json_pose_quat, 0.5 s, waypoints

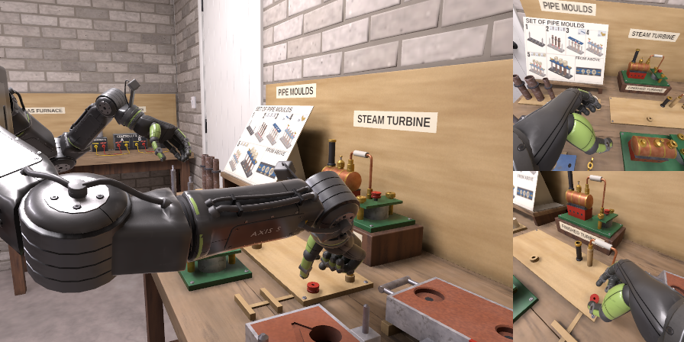R 599 -291 906, -13 48 -87, 96 27 0, 20, tips 15 23 124, 15 71 125, 7 44 74, -10 40 66, -21 39 60. L 457 188 1058, 23 -60 -77, -93 -36 0, 62, tips 15 -8 124, 21 -85 125, 4 -86 126, -13 -86 122, -28 -88 109. Camera 252 -819 1196, 40 90 -18, 91 -41 -1
{"right": {"position": [0.599, -0.291, 0.906], "rotation": [0.203, -0.584, -0.770, -0.155], "gripper": 0.020, "thumb": [0.015, 0.023, 0.124], "index": [0.015, 0.071, 0.125], "middle": [0.007, 0.044, 0.074], "ring": [-0.010, 0.040, 0.066], "little": [-0.021, 0.039, 0.060]}, "left": {"position": [0.457, 0.188, 1.058], "rotation": [0.195, 0.774, -0.533, 0.281], "gripper": 0.062, "thumb": [0.015, -0.008, 0.124], "index": [0.021, -0.085, 0.125], "middle": [0.004, -0.086, 0.126], "ring": [-0.013, -0.086, 0.122], "little": [-0.028, -0.088, 0.109]}}

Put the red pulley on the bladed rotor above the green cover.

{"right": {"position": [0.598, -0.291, 0.875], "rotation": [0.204, -0.584, -0.770, -0.155], "index": [0.015, 0.071, 0.126], "middle": [0.007, 0.044, 0.073], "ring": [-0.010, 0.041, 0.065], "little": [-0.021, 0.039, 0.059]}, "left": {"little": [-0.027, -0.087, 0.109]}}
